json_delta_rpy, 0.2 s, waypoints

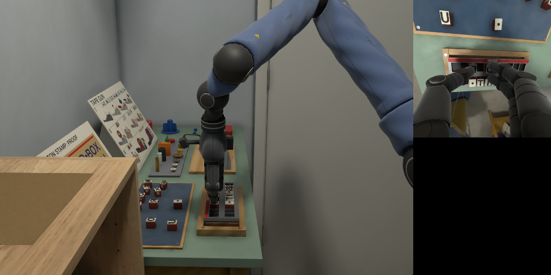R 537 -514 87, -6 -16 -99, -37 -91 17, 29, tips 0 -28 178, 15 23 178, -15 23 179. Base. Camera 875 384 523, -32 -90 -29, -94 34 -1

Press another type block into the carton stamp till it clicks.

{"arm": {"position": {"x": 22.9, "y": -20.5, "z": 11.5}, "rotation": {"roll": 0.6, "pitch": -0.6, "yaw": 0.0}, "grip": 0.21, "thumb": {"thumb_x": 0.0, "thumb_y": -1.4, "thumb_z": -0.2}, "index": {"index_x": 0.0, "index_y": 0.7, "index_z": 0.0}, "middle": {"middle_x": 0.0, "middle_y": 0.7, "middle_z": 0.0}}}
